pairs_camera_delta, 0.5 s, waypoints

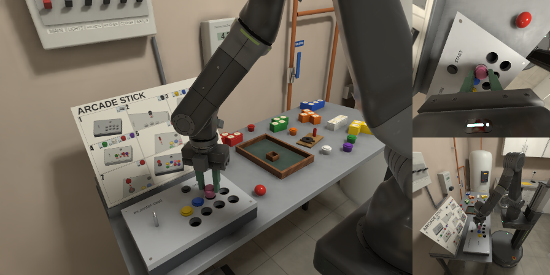R 8 128 650, 9 88 46, 93 9 -36, 32. Base. Camera 1305, -9 -88 -46

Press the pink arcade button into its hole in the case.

position x=+2 y=+21 z=+10 rotation rx=+0.0 ry=-0.1 rz=+0.1 grip=-32 | base forward=+0 left=+0 turn_left=+0.0
